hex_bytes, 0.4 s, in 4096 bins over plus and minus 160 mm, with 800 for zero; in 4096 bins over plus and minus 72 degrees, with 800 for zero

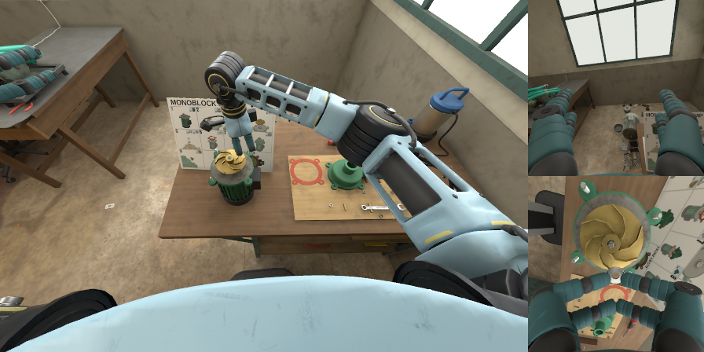R -64 414 370, 5 100 3, -32 -1 95, 10, tips 19 -13 109, 19 13 109, -19 6 108, -19 -6 108. L -455 147 320, -12 7 99, 98 14 11, 112, tips 19 66 131, 19 -66 131, -19 -66 131, -19 66 131. Base. Camera 675, 0 84 53, 100 0 0

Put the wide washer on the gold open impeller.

8B57F98078017F97DAFFF800800800800800800800800800800800800800800800800800800000800800800800800800800800800800800800800800800
